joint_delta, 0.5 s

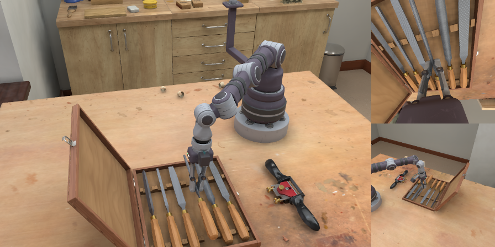R joints -45 79 22 23 54 60 86, 281 266 56, 10 7 -99, -99 -2 -10, 7. Camera 439 854 648, -18 -81 -56, -98 22 0

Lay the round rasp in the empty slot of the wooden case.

R503531512488483478509493
